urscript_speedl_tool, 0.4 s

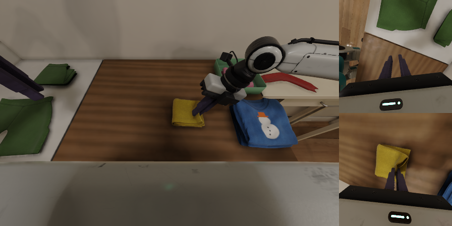R 110 386 240, -37 93 0, 93 37 -1, 7. L -386 245 223, 0 100 4, -49 -4 87, 22. Base. Head 0 58. Camera 423, 0 85 53, 100 0 0

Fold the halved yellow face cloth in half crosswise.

speedl(in_tool([0.000, -0.003, 0.000, -0.28, 0.00, 0.00]), a=5) # right
rq_move(244) # right
speedl(in_tool([0.000, 0.000, 0.000, 0.00, 0.00, 0.00]), a=5) # left
rq_move(210) # left
set_base([0.000, 0.000, 0.000])
set_head([0.00, 0.00])
